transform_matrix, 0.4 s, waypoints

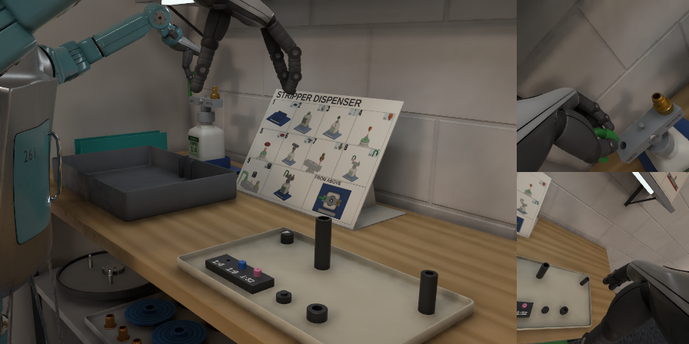R 502 -281 334, 0 0 -100, 100 0 0, 96, tips 15 -12 123, 21 106 124, 4 106 125. L 435 680 276, 7 5 -100, -84 -54 -8, 10, tips 16 -32 124, 24 -57 125, 6 -58 125. Base. Camera 449 -960 381, 10 97 -23, 99 -11 1
right matrix: 0.000 1.000 0.000 0.502 1.000 0.000 0.000 -0.281 0.000 0.000 -1.000 0.334; gripper: 0.096; thumb: 0.015 -0.012 0.123; index: 0.021 0.106 0.124; middle: 0.004 0.106 0.125
left matrix: 0.542 -0.838 0.067 0.435 -0.841 -0.540 0.045 0.680 -0.002 -0.080 -0.997 0.276; gripper: 0.010; thumb: 0.016 -0.032 0.124; index: 0.024 -0.057 0.125; middle: 0.006 -0.058 0.125
base: 0.000 0.000 0.000

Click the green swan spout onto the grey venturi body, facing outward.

left matrix: 0.541 -0.840 0.034 0.434 -0.840 -0.538 0.075 0.680 -0.045 -0.070 -0.997 0.273; gripper: 0.000; thumb: 0.018 -0.049 0.118; index: 0.022 -0.048 0.121; middle: 0.006 -0.050 0.121
